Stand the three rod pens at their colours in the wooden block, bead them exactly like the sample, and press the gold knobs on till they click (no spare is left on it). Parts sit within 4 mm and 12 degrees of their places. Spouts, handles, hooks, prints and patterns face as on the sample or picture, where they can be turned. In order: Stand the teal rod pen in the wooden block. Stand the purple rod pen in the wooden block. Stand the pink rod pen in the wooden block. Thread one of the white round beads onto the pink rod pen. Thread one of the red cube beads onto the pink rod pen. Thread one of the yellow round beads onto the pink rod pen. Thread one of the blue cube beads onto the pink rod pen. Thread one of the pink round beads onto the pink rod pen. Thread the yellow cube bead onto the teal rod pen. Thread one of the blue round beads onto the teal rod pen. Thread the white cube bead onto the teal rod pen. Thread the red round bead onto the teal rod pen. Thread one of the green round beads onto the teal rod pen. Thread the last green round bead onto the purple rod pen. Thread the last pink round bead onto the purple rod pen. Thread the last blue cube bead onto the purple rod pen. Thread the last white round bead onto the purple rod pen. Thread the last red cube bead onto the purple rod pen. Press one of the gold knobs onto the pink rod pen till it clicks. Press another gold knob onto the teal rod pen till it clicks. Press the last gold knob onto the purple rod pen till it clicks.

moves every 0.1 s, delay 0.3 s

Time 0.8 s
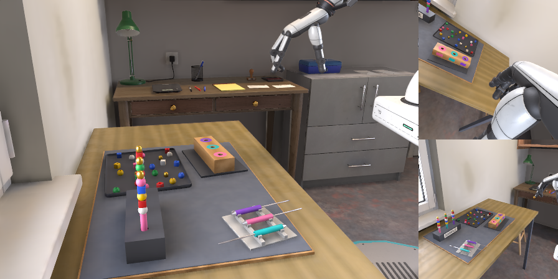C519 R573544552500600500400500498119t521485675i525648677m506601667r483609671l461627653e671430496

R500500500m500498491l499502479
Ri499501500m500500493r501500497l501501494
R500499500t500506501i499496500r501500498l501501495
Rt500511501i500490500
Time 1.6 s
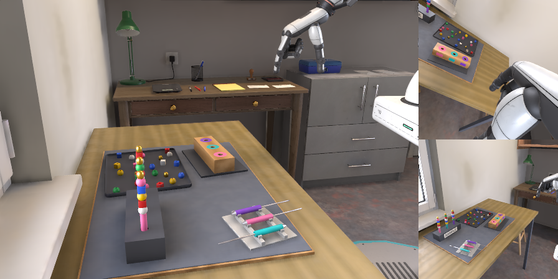C519 R573544552500600500400500498084t522493676i521635678m509562605r486557594l470555585e671430496

Rt500513500i500489500
Rt500512500i500488500
Rt500511500i500488500
Rt500510500i500488500 B508501500
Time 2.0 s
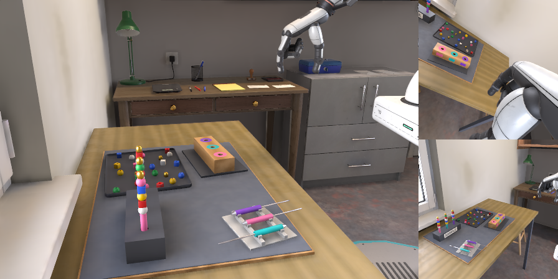C519 R573544552500600500400500498061t522509677i521620678m509562605r486557594l470555584e671430496

Rt500510500i500488500 B523503500
Rt500509500i500488500 B538505500
Rt500510500i500487500 B548506500
Rt500510500i500487500 B548506500
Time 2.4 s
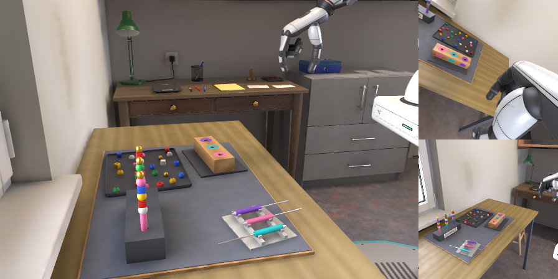C519 R571543552500600500400500498040t522522677i522606678m509562605r486557594l470555584e670430495

Rt500511500i500494500 B540505500
Rt500511500i500494500 B526503500
Rt500506500i500498499
Rt500505498i501489497m500500499r500500499l500500499
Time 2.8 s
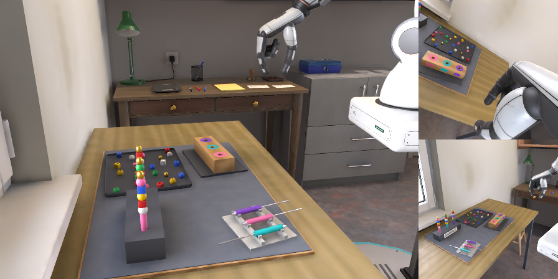C519 R550544549501600500400501498020t522534677i522591679m509562605r486557594l470555584e651430493

Rt500501500i500499500m500500501r500501500l501500500
Rt500501500i499500500m500500501
Rt501509498i501495498m500500498r500501498l500500498
Rt500501500i500502500m500501500r499500500l500500501
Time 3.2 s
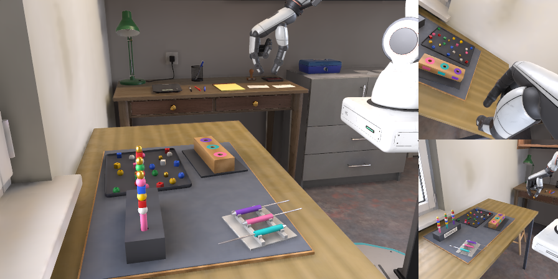C519 R547544548501600500400500498008t522543676i523583677m509562605r486557593l470555584e644430492

Rt500501500i500499500l500500501
Rt500505499i501496499m500500498r500500498l501501498
Rt501513496i502486496m500500495r500500496
Rt499499501i499505501m500500501r500500501l500500501
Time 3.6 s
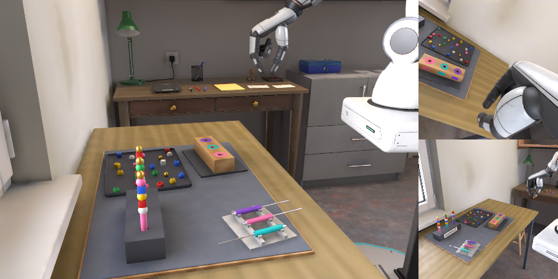C519 R546544548500600500400500498004t522547675i523583677m509562605r486557593l470555584e644430492

Rm500500503l500500502
Rm500500503
R500499500i499504501m500500501l501500501e502504498
Re503507497
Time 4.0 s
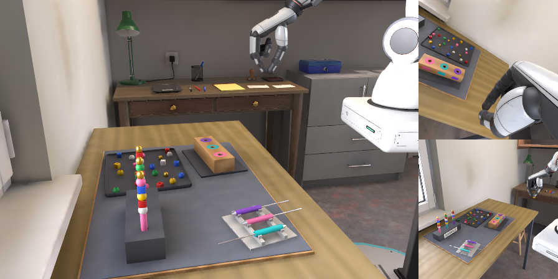C519 R546544548500600500400500498000t522552675i523580676m509562603r486557592l470556583e644430492

Re503509497
Re504510496
Re505512496
Re505514495
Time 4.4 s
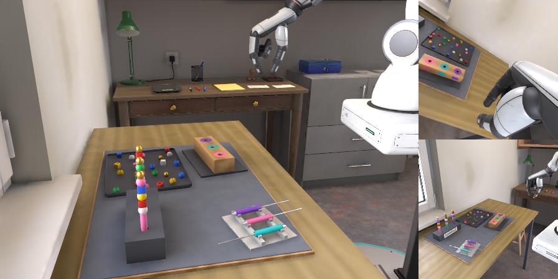C519 R546544548500600500400500498007t521546677i522587678m509562606r486557594l470556585e645431491

R500499500e505516495
Re506518495
Re506520495
Re505521495
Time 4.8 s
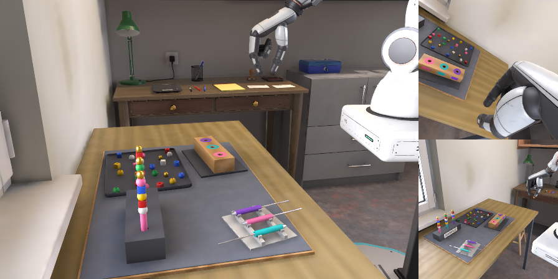C519 R546544548500600500400500498007t521546677i522587678m509562606r486557594l470556585e647437489

Re505522495
Re505522495
R501499500e504522496
Re504521496
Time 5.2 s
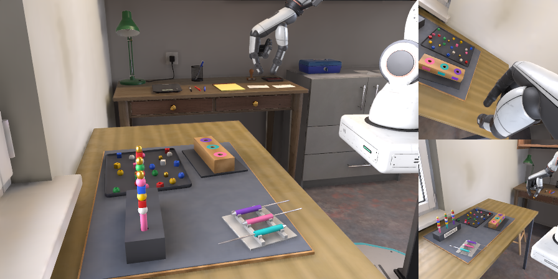C519 R546544548500600500400500498007t521546677i522587678m509562606r486557594l470556585e649445487

Re503521497
Re503521498
Re502521498
Re502521499
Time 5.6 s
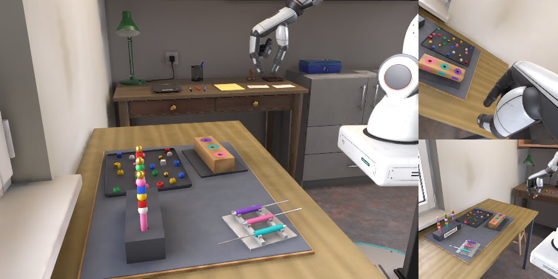C519 R547543548500600500400500498007t521546677i522587678m509562606r486557594l470556585e652455485

Re502521499
Re501521499
Re501521499
Re501521500
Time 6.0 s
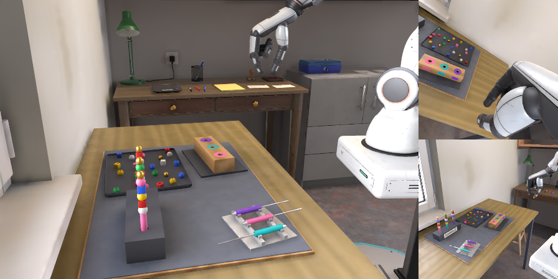C519 R546543549500600500400500498007t521546677i522587678m509562606r486557594l470556585e653464484

Re500521500
R500500500e500520500
Re500516500
Re500513501
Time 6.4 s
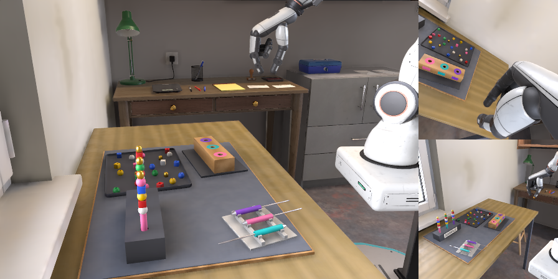C519 R546543549500600500400500498007t521546677i522587678m509562606r486557594l470556585e653474483

R500501500e499510501
Re499508501
hold
Re500504501
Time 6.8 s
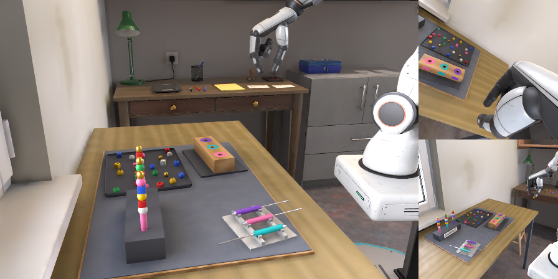C519 R546543548500600500400500498007t521546677i522587678m509562606r486557594l470556585e654481483

hold
hold
hold
hold
